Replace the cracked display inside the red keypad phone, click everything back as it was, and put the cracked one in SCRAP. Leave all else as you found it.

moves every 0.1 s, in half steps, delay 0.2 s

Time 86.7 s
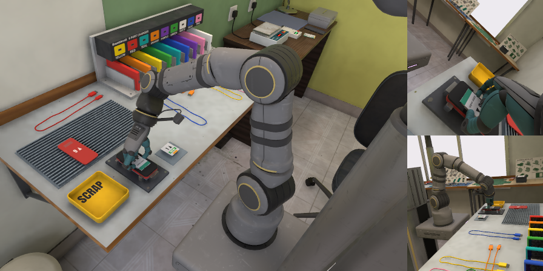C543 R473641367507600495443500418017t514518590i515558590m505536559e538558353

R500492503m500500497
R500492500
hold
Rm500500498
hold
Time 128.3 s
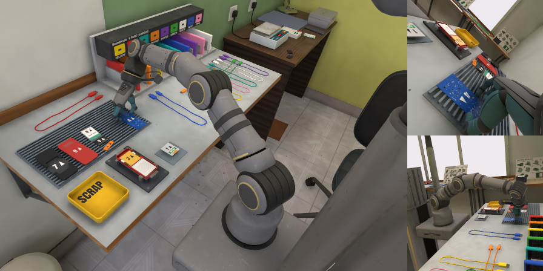C543 R454646420504600497444500417024t513513591i514564592m506537553e515590387

Rt499496500m500500505
Rm500500505
R500498500t501500499i500501499m500500505
R500488500m500500504
R500472500t501500500m500500504
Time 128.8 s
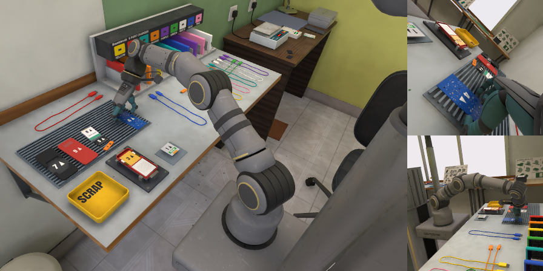C543 R454646420504600497444500417031t512509591i513570592m506537559e515590387

R501454493
R506444479499500499500
R518452446
R529472413
R537488390499500499500
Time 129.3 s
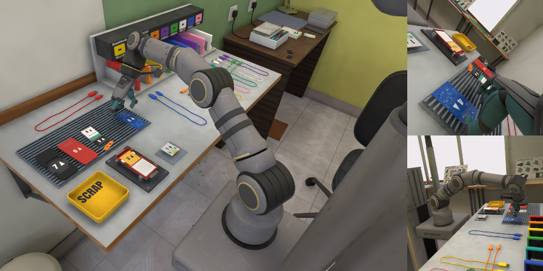C543 R455636415505600496444500417031t513509591i513570591m506537562e517585384

R539496381
R539498378498500496500
R539500378
R539500378
R537502384497500497500
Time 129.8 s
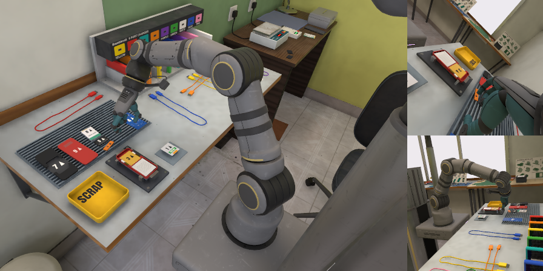C543 R462635391506600497444500417031t513509591i513570591m506537562e528565368

R532512404
R523522428
R513530460
R505530483
R501526496
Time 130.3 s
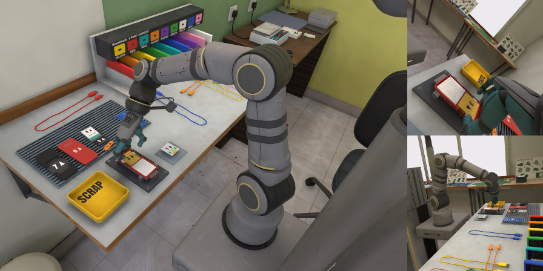C543 R469639372507600496444500417031t513509591i513570591m506537562e535559356

R500520500
hold
hold
hold
Rt500502499i500497500
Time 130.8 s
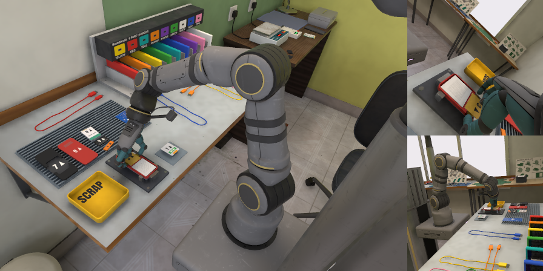C543 R469643371507600495444500417031t513509591i513570591m506537562e534560357

Rt500504499i500495500
hold
Rt501505500i501495500
Rt501504500i501495500
Rt500502500i500500501
Rt500503499i500496499m500500499
Rm500500498
Rm500500497
hold
